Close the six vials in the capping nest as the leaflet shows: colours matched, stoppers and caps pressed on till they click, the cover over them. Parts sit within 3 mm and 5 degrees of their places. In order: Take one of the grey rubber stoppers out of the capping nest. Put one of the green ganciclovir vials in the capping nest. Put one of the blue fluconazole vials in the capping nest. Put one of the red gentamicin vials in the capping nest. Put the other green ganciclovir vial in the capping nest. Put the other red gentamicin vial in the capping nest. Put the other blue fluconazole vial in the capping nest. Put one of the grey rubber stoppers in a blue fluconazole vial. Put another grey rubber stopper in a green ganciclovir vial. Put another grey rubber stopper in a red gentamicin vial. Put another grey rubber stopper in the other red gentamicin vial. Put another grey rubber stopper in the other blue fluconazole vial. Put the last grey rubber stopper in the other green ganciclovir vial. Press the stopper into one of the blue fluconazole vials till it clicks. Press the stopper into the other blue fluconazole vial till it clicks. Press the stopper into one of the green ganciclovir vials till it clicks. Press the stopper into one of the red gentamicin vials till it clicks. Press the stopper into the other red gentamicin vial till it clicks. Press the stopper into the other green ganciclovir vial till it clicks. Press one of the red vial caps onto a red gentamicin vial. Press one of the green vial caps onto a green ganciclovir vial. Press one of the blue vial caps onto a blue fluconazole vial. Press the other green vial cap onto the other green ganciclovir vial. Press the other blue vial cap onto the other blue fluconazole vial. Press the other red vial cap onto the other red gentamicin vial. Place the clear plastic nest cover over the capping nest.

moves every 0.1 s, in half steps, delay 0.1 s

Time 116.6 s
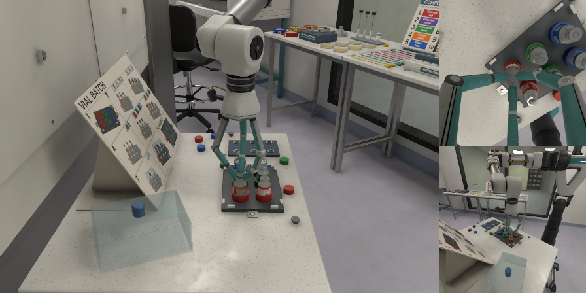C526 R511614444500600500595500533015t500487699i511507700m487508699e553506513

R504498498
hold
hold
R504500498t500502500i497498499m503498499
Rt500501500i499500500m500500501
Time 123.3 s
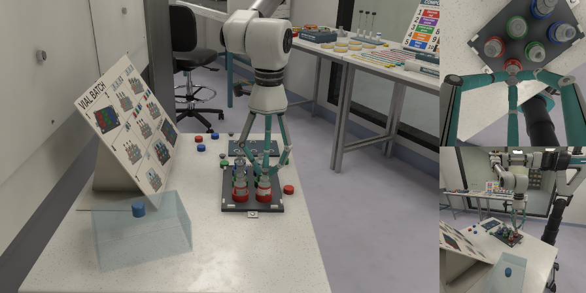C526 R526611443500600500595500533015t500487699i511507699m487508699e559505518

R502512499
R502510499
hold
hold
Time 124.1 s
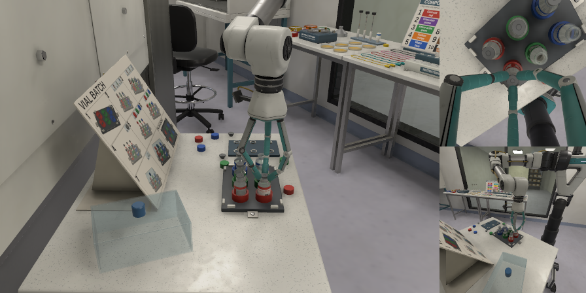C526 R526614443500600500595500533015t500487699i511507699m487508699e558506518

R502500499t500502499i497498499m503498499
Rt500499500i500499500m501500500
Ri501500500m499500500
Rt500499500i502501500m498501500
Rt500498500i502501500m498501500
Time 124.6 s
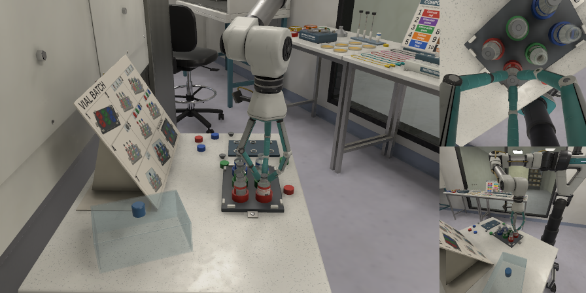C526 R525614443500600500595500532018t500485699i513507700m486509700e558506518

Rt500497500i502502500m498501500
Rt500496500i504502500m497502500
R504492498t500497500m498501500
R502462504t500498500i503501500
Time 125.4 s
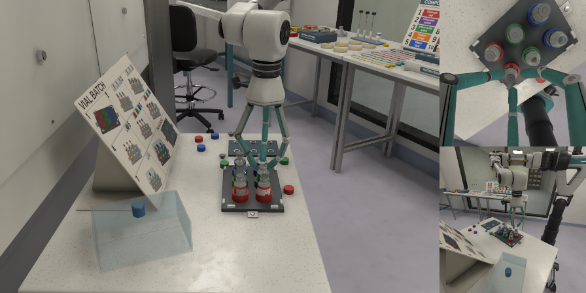C526 R522605450499600500595501532028t500480699i518510700m483510700e565504523

R436516655
R434538663
R432546663
R434554663
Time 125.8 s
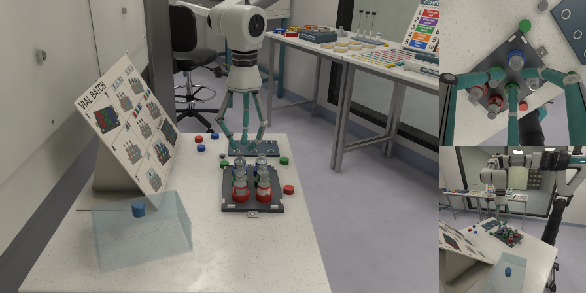C526 R512609474500600499595500533028t500480699i518510700m483510700e576506529

R437560655
R451564625
R466564588e481504491
R482546549
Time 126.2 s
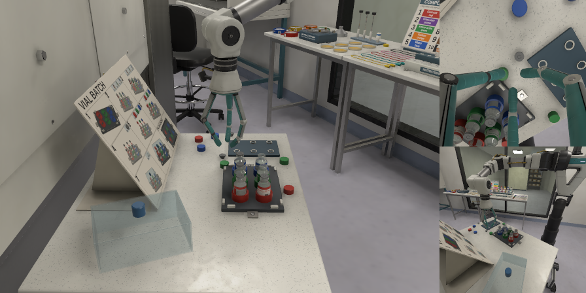C526 R504618494501600499595500532028t500480699i518510700m483510700e577507530

R492526523
R499508507
hold
hold
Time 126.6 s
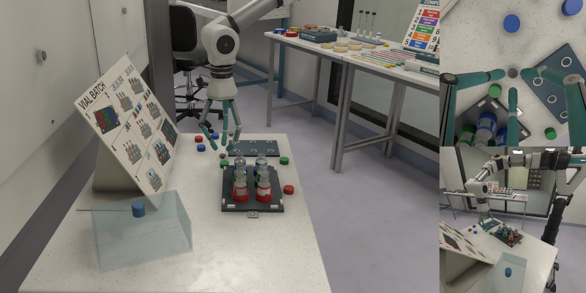C526 R502623499500600500595500532028t500480699i518510700m483510700e575507528

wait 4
R505496496
hold
hold
R504496498
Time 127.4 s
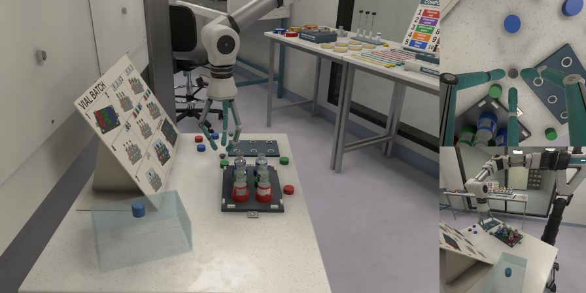C526 R502623498500600500595500533028t500480699i518510700m483510700e575507528

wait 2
R502512499
R502528499
R504538498
R502536499
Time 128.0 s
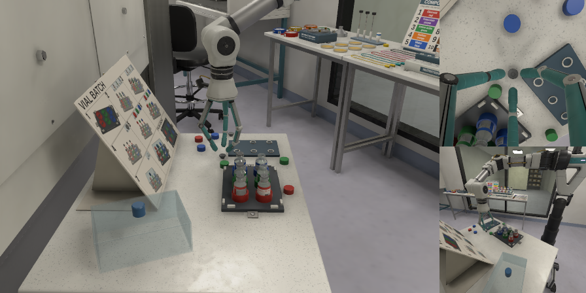C526 R502625498500600500595500533028t500480699i518510700m483510700e574508528

R504524500
hold
hold
hold
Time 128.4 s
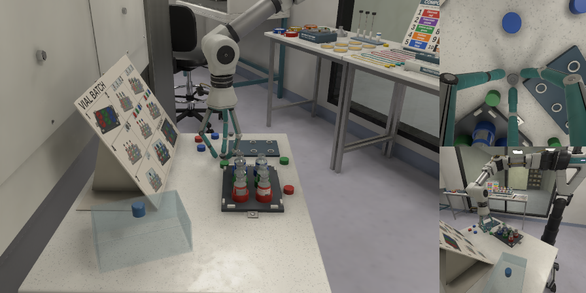C526 R502629499500600500595500533028t500480699i518510700m483510700e573508527

hold
Rt500502500i497498500m502498500
Rt500505500i495497500m504497500
Rm504497500
Rt500505500i495497500m505498500
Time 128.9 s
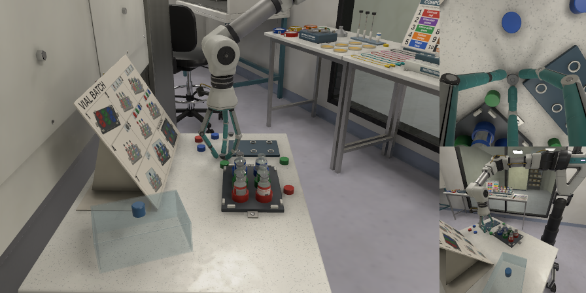C526 R502630499500600500595500532019t500484699i514508700m486508700e573509527

Rt500505500i495497500m505498500
Rt500501500i499500500m505497500
Rt500503499i494497498m505497498
Rt500504498i493496497m505496497
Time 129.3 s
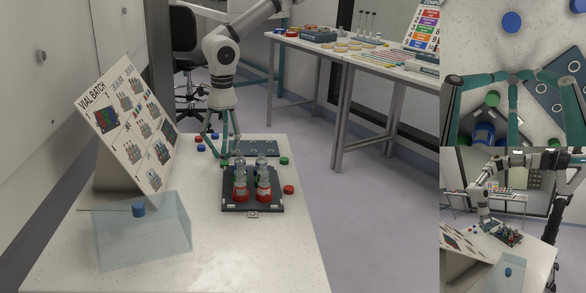C526 R502629499500600500595500532016t500485700i513507700m488507700e573508527

R505492496m505497497
R512462486
R525428472t500503499i495497498
R552404443
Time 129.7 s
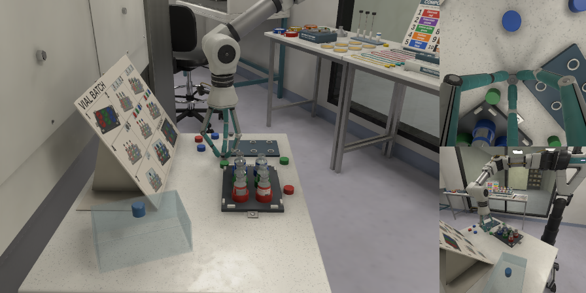C526 R503627498500600500595500533015t500486699i512507700m488507699e573508527

R581396414
R605408388e553498523
R613426376501500497500e539502516
R602456387
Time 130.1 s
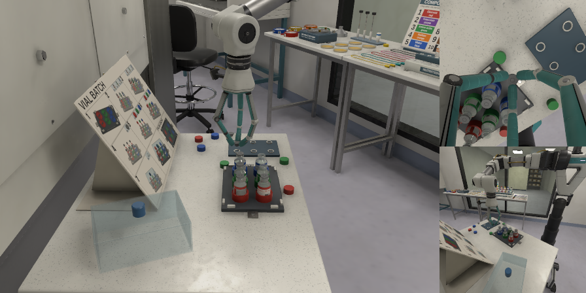C526 R516612483499600500595501532015t500486699i512507700m488507699e583506532

R583482408
R556498442
hold
R514502487
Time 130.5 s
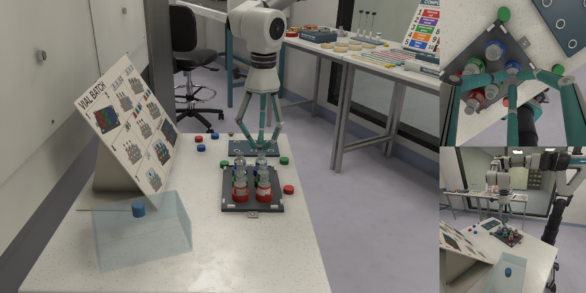C526 R527610471500600501595500532015t500486699i512507700m488507699e583507532

hold
R503498497
hold
hold
R502504499
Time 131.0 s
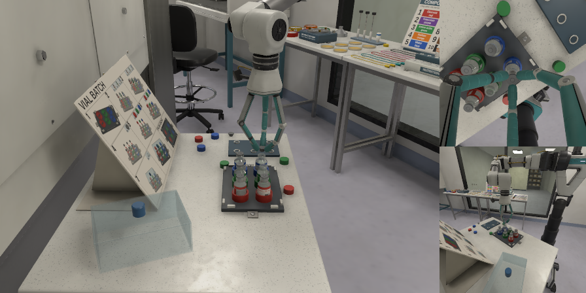C526 R527610471500600500595500532015t500486699i512507700m488507699e583507532

R502512499
R502516499
R502514499
R504512498
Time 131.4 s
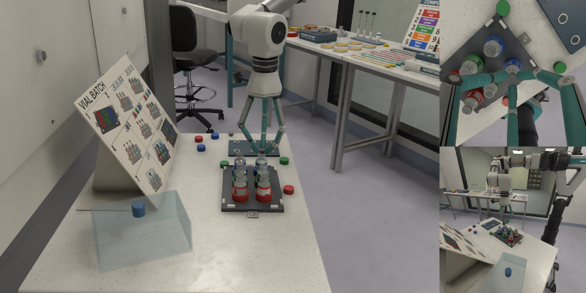C526 R527612471501600500595499533015t500486699i512507700m488507699e582507532

R504510498
Ri495496498m505498499
hold
hold
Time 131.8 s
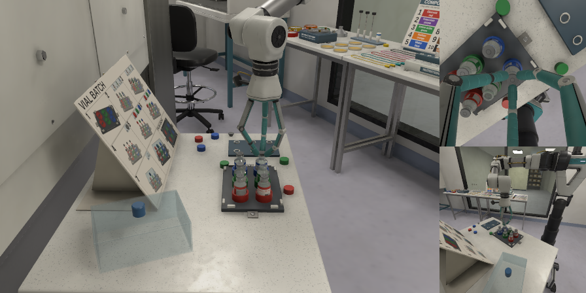C526 R527614471501600500595499533015t500486699i512506700m488507700e582507532

hold
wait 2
R502500499t500502500i497498499m502499499
Rt500501500i500500501m501500500
Rt500499500i501501500m499501500
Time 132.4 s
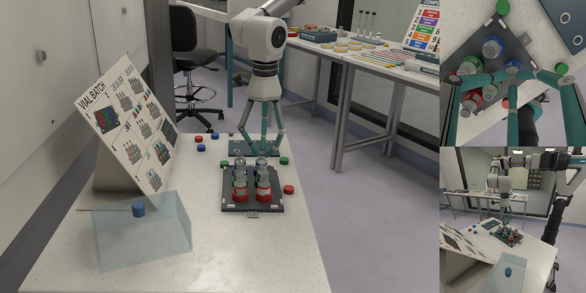C526 R527614471500600500595500532015t500486699i512506700m488507700e582507532

R503500497t500498500i501501500m498501500
Rt500497500i502501499
Rt500497500i503501500m497501500
Rt500497500i505503500m496502500
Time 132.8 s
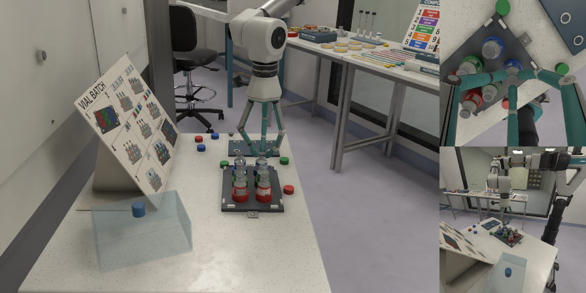C526 R527614471500600500595500532019t500483700i514507700m486508700e582507532

R502492499
R502466504t500498500i502502500
R497442514
R488444553
